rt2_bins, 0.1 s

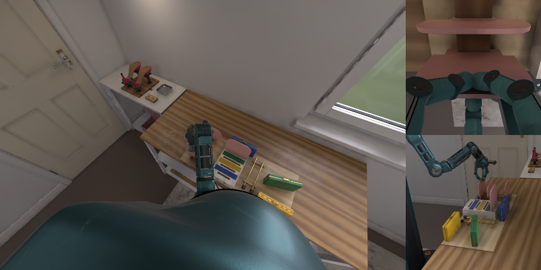R 435 248 912, 0 0 -100, -57 -82 0, 0, tips 0 -7 150, 4 3 151, -12 7 151. Base. Camera 94 33 1620, 50 26 -83, 45 -89 0

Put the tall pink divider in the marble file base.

0 128 128 131 128 128 128 202 128 128 128 128 128 128 128 128 128 128 128 128
